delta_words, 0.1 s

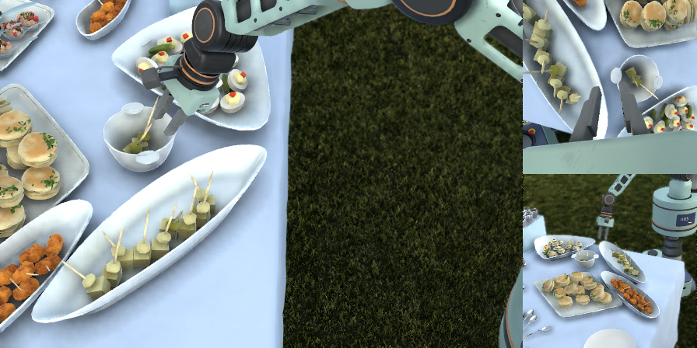R -140 951 1049, -46 89 3, -56 -31 77, 25. Camera 1866, 2 71 70, 100 -2 0

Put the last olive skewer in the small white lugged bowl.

R right 28 down 7 near 53 cw 6 tipleft 1 open 3
